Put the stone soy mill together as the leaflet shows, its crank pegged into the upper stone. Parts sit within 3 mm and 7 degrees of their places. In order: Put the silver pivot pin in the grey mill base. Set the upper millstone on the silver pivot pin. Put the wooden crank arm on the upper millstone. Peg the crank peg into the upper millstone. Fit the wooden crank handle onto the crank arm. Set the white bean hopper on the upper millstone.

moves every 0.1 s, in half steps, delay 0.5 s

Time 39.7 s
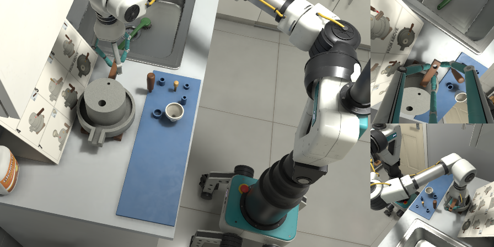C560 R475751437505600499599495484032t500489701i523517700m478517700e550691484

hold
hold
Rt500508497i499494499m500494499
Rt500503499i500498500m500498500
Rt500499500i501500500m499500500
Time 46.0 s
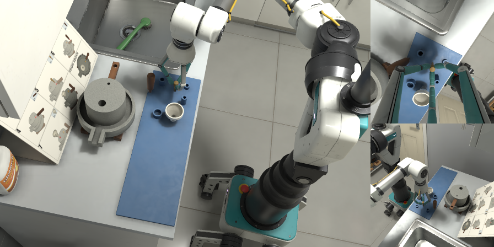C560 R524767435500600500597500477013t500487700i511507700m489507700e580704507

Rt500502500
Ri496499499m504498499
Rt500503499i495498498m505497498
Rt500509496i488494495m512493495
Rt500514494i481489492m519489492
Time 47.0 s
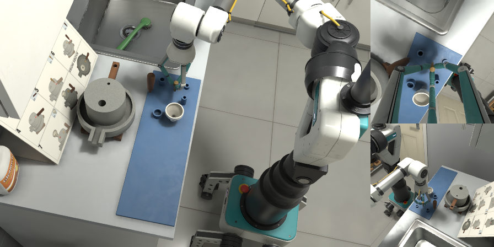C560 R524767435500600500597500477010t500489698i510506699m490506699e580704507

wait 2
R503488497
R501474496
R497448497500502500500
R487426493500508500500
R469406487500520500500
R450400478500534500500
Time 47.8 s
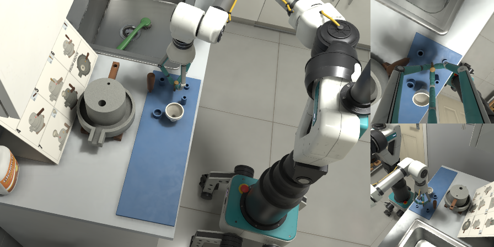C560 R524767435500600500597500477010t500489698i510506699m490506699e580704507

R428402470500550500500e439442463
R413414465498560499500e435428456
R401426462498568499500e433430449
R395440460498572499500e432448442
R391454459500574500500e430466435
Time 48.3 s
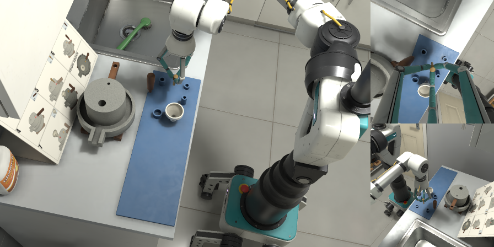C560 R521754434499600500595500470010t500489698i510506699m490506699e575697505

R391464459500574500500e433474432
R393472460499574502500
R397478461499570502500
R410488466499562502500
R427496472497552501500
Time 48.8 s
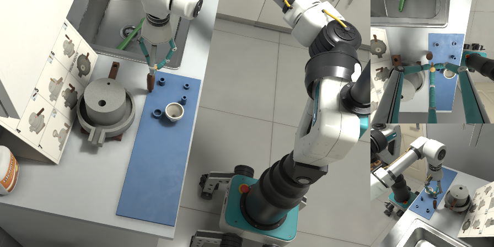C560 R501738427500600499571499429010t500489698i510506699m490506699e559684492

R448502479499538502500
R469504487499524502500i479489491m522488490
R484504492
hold
hold
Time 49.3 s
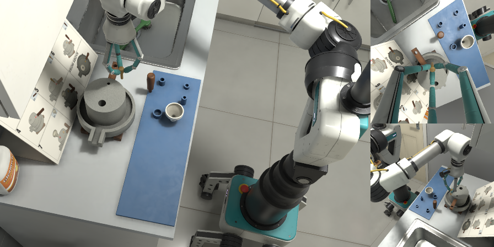C560 R477733419500600498523498403010t500489698i510506699m490506699e546680477

hold
R503498497
R503500497499500502500
R503502497497500501500
R503502499495500502500
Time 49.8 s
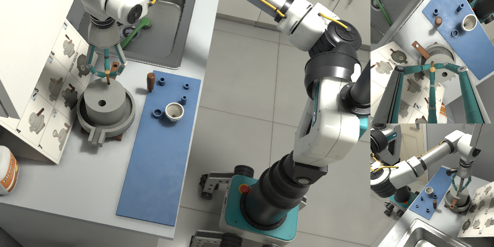C560 R472734417500600497512497401010t500490698i510506699m490506699e544681474

R503502499
R503504499
R503504497
R503506497
R503506497
R501508498t500513496i478490491m523489490
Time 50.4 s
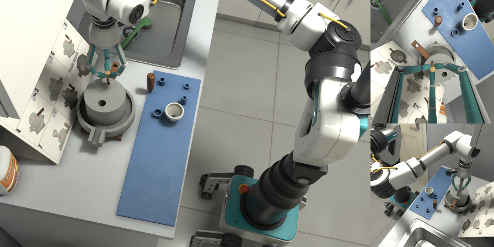C560 R472735417499600495512496401010t500490698i510506699m490506699e545682476

R501510498
R501512498
R503512497
R503512497
R501512496e501502503
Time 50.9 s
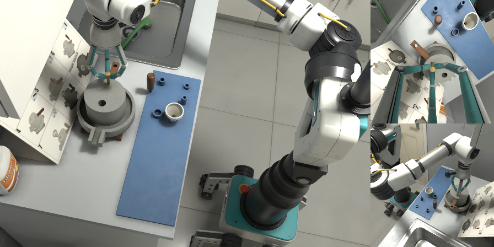C560 R472736417498600495512495401010t500490698i510506699m490506699e545683476

R501512496
R501510498
R503510497
R501512498
R501512496
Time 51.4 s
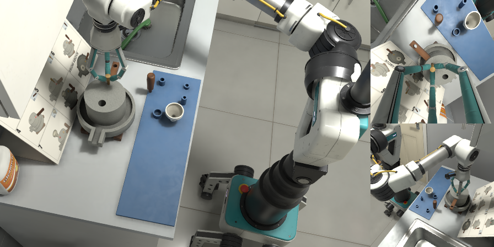C560 R472739417498600495512495401010t500490699i510506699m490506699e545684476

R501512498
R503512497
R503510497
R501506496
hold
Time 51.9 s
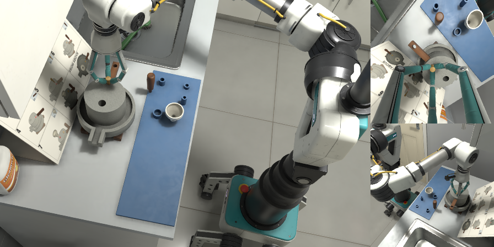C560 R472743417498600495512495401010t500490699i510506699m490506699e545685477

hold
hold
Rt500507498i489495496m512494496
Rt500500499i500500501m500500501
R501498498t500499500i501500500m499500500
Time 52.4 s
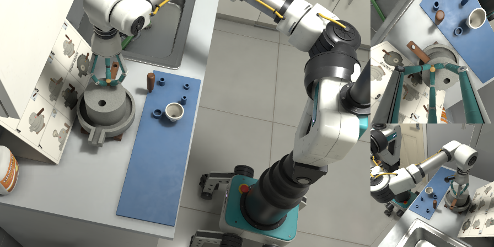C560 R472745417498600495512495401010t500490699i510506699m490506699e545686477

Rt500499500i501501500m499501500
Rt500498500i501501499m499501499
Rt500498500i502501500m498501500
Rt500491501i507504500m493504500
Rt500490501i508505500m491504500
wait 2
Rt500499500m499501500
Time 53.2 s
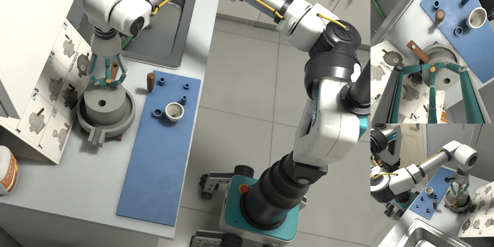C560 R472745417498600495512495401016t500486699i513507699m488508699e545686477

hold
R503492497
R503482497
R506470500497508501500
R511460504494522504500
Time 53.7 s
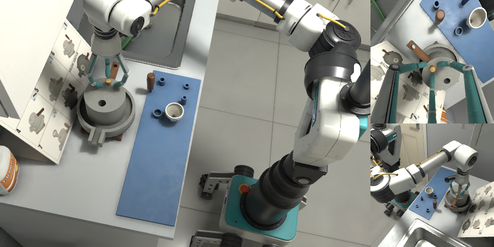C560 R472745417498600495512495401036t500476700i521512699m479512699e545686477

R523464513487544506500
R533476520480566508500
R541492527473584505500e567518579
R545502529469592504500e580524586
R547506529463592502500e587528584
R547510528462592499500e591534579
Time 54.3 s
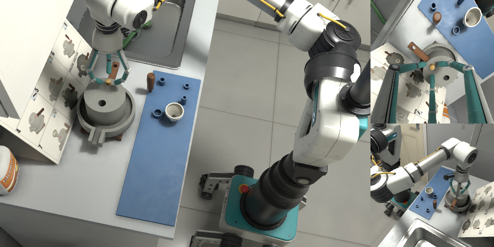C560 R473739418495600492501492400036t500476700i521512699m479512699e547685480

R545512529457592495500e596536575
R545514529457590491500e597534567
R545516529453588490500e603534562
R547518529450586486500
R547520528447584483500
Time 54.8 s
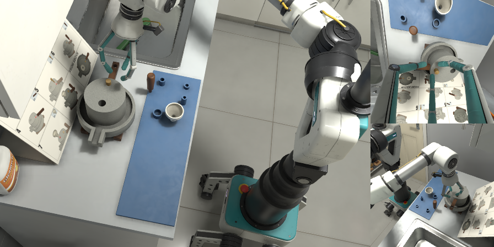C560 R483739424480595475436468430036t500476700i521512699m479512699e564689498

R545520529445582480500
R546522527444578478500
R544524526441576475500
R542524526443568475500
R537524522449558477500
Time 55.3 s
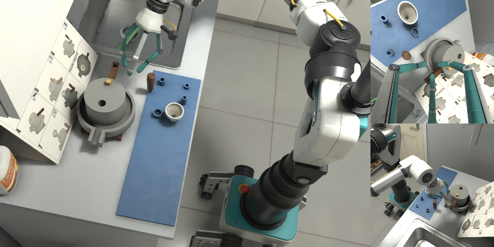C560 R490743429467586461408461491036t500476700i521512699m479512699e587697511

R528522516460544481500
R520518509471530487500
R511512504484518492500
hold
R503502499498502499500
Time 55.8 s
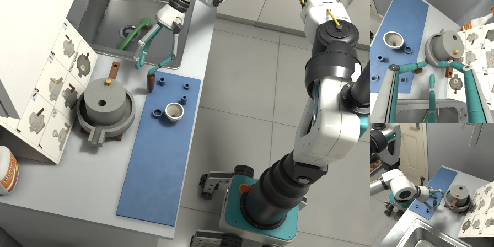C560 R499748435455572447418490556036t500476700i521512699m479512699e610700517

hold
hold
hold
Rt500492500i496498501m504498501
hold
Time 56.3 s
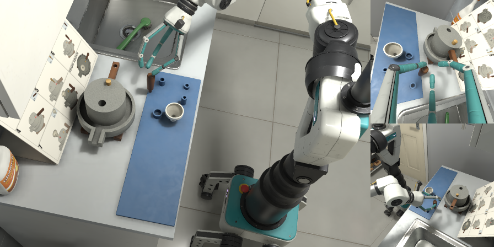C560 R501750436453569445424500565036t500476700i521512699m479512699e617700518

Rt500492500i496498501m505497501
Rt500492500i495497500m506496500
Rt500492500i494496500m506496500
Rt500493500i494496499m507496499
Ri494496499m505497499
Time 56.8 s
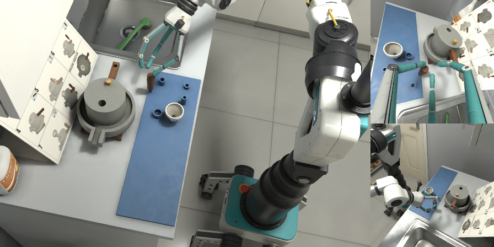C560 R501750436453569445424500565036t500469700i518511700m482511700e617701518

hold
Rm502499500
Ri499500500
hold
hold
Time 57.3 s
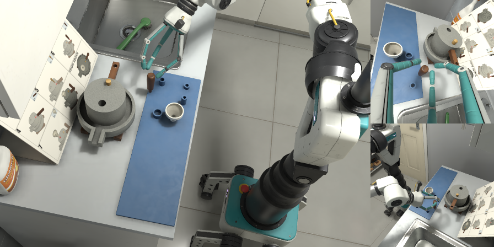C560 R501750436453569445424500565030t500458700i510505700m491505700e617701518

R501504496
R501510496
R501524496
R501534496
R503540497500500500500
R503542497
R503534499
R501524496e502498501
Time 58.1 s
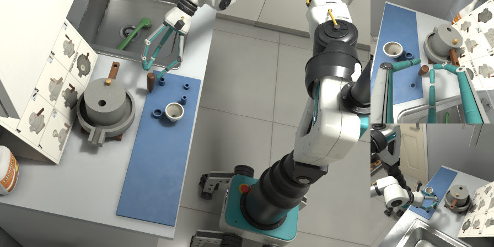C560 R501751436453569445424500565027t500458700i508504699m493504700e617701518

R501512498
R501502498500500500500
R501500498
hold
R501498496
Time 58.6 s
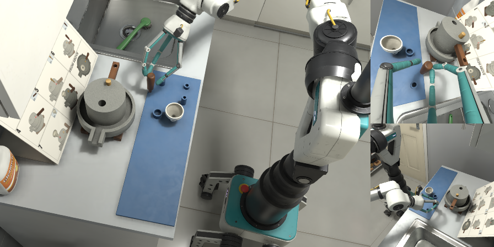C560 R501760436453569445424500565027t500458700i508504699m493504700e617703518

hold
hold
Rt500516501
Rt500515501
Rt500516500
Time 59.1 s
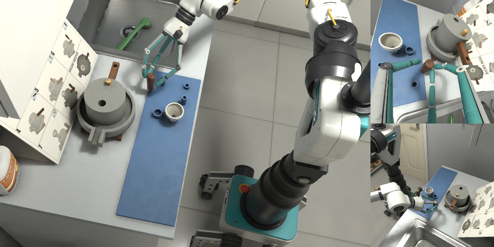C560 R501761436453569444424500565027t500458700i508504699m493504700e617702518

Rt500517499m500499499
Rt500517499i500497500m500497499
Ri500494499m501493497
Ri500488498m503488496
Rt500512497i499485497m504484496
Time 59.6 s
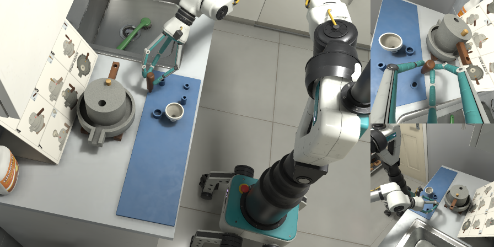C560 R501761436453569444424500565020t500471701i507506700m492506700e617702518

Ri499482496m505481496
hold
hold
R501488496
R501476496
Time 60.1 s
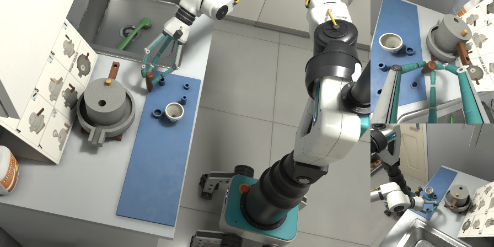C560 R501761436453569444424501565019t500473703i508506700m491506699e617702518

R501456496
R501442496
R501444496
R501456496
R503476497
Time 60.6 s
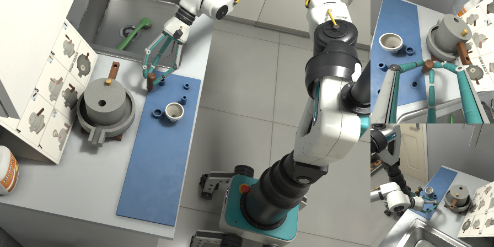C560 R501759436453569444424500565019t500469703i510501699m492503699e617702518

hold
hold
R501496498
hold
hold
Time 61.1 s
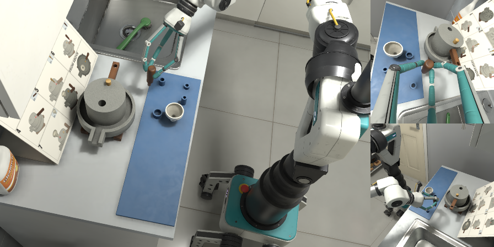C560 R501750436453569444424500565019t500469703i510501699m492503699e617700518

R499490497
R494480498500504500500
R484462498501510498500
R471450498501518496500
R451436501500530494500
R435430502498540493500
R422430504498548495500
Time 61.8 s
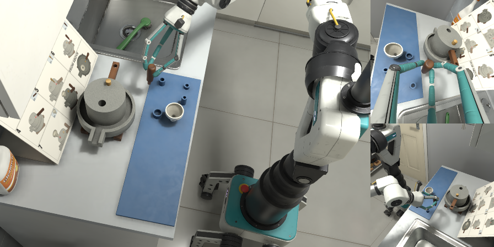C560 R501748436453569445424500565019t500469703i510501699m492503699e617700518

R418436505497552497500
R424452505496548501500e436498483
R435468504493542502500e450500486
R456490503495528502500
R475504499497518501500
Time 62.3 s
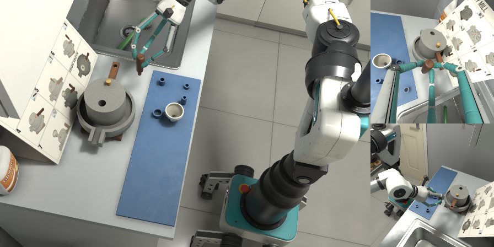C560 R487735438443571458444504583019t500469703i510501699m492503699e607699517

R490508499
hold
hold
hold
hold
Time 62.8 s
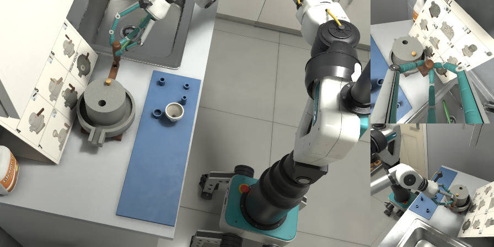C560 R475731440435570470466507594019t500469703i510501699m492503699e595699514

hold
R501500498
R501502498
R501504498
R501504496
R503506497
R503506497
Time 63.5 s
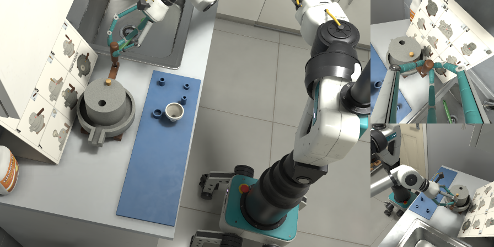C560 R475732440434570471466507594019t500469703i510501699m492503699e595700514

R501508496
R501508496
R501510496
R501508496
R501510496
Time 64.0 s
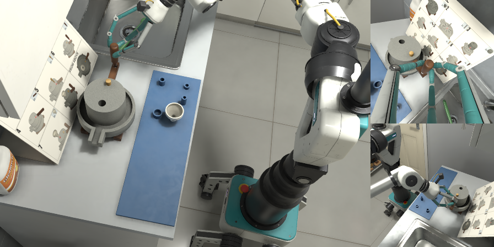C560 R475733441434570471466507594019t500469703i510501699m492503699e595700514

R501510496
R501510496
R503508499
R503508499
R503510499
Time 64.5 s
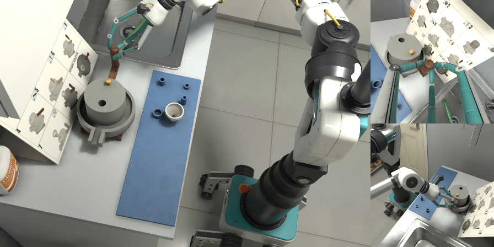C560 R475736440434570471466507594019t500469703i510501699m492503699e595701514

R501510496
hold
hold
Ri497505500m500502500
Ri495509500m500504501
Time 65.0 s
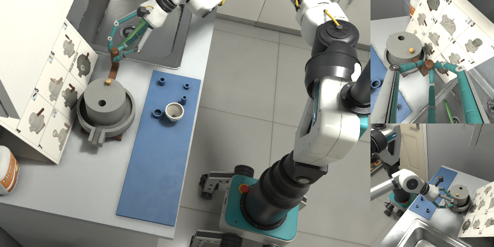C560 R475738440434570471466507594019t500469703i510500699m492503699e596703514

Ri493510500m499503501
R501498498i493502499m501497500
Ri496494499m501490499
R501498503i502488499m502485497
hold
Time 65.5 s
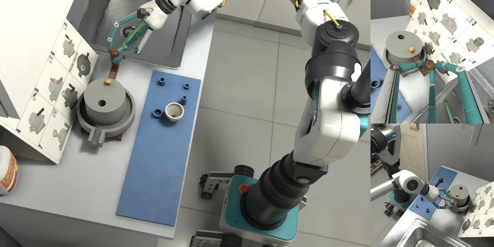C560 R475739440434569471466507594020t500475702i507510700m492510700e596703514

Ri505493499m502494498
Ri507491499m503493498
Rt500510498i503496499m502494498
Rt500503500i498498500m501497500
Rt500499500i494502500m499500500
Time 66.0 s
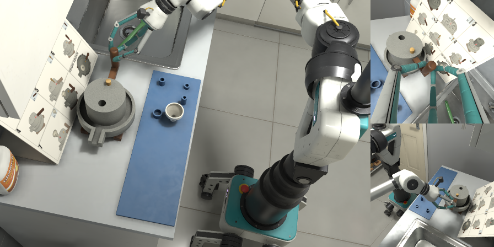C560 R475739440434570471466507594018t500474703i505508700m491507700e596703514

Rt500499500i496502500
Rt500499499i499502499m498501500
Rt500498499i502501499m497501500
Rt500497499i506503500m493503500
R501496496t500495498i514506500m488505499
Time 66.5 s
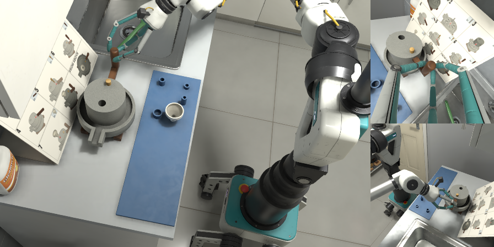C560 R475739440434570471466507594021t500472703i508507700m491508700e596703514

Rt500493498i517507500m485507499
Rt500490499i517508500m485508500
Rt500488499i516508500m485508500
Rt500486499i515508500m485508500
Rt500489500i512506500m488506500
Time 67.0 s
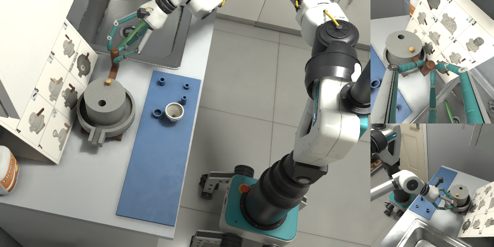C560 R475739440434570471466507594040t500466701i518513700m481512700e596703514

Rt500495500
Rt500501500
Rt500503500
R501496498
R501486498
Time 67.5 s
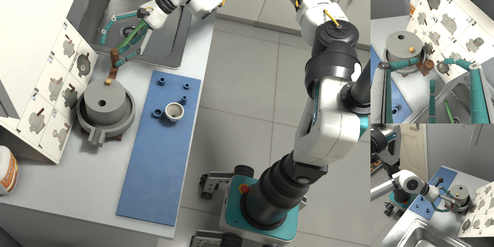C560 R475739440434570471466507594085t500448700i541524700m459524700e596703514

R503474497
R508454494494498498500
R519446488486494497500
R544464473469488491500
R571494455457480485500
R591520441456480474500
